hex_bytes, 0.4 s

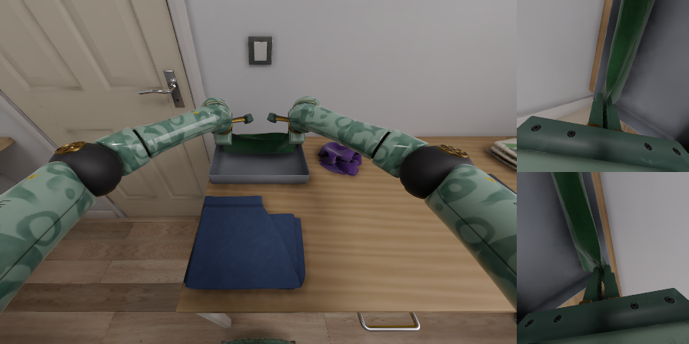R 125 390 583, 0 74 67, -1 -67 74, 7. L -113 394 582, 0 75 67, -1 67 -75, 3. Base. Head 0 46. Camera 517, 0 72 70, 100 0 0

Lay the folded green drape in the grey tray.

7FD6887ED963804802F2D80597B7ED6B4803800FFF800800800800800
